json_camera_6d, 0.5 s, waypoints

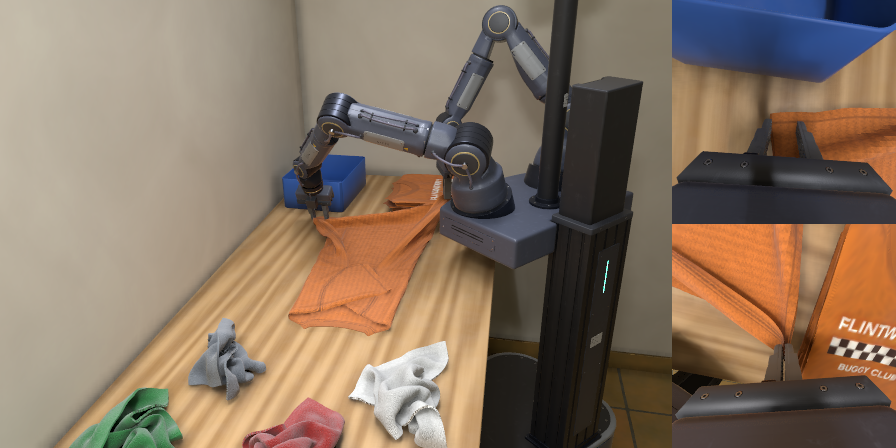R 348 -93 1887, 5 91 41, -6 -41 91, 3. L -53 -26 1970, 15 69 71, 96 7 -28, 35. Base. Camera 809, -5 -91 -41
{"right": {"position": [0.348, -0.093, 1.887], "rotation": [-0.997, 0.072, -0.034, -0.060, -0.409, 0.910], "gripper": 0.003}, "left": {"position": [-0.053, -0.026, 1.970], "rotation": [0.241, -0.719, 0.652, 0.958, 0.071, -0.276], "gripper": 0.035}, "base": [0.000, 0.000, 0.000]}

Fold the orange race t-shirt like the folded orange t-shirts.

{"right": {"position": [0.348, -0.093, 1.887], "rotation": [-0.997, 0.073, -0.034, -0.061, -0.409, 0.910], "gripper": 0.000}, "left": {"position": [-0.052, -0.022, 1.971], "rotation": [0.240, -0.720, 0.652, 0.959, 0.070, -0.276], "gripper": 0.029}, "base": [0.000, 0.000, 0.000]}
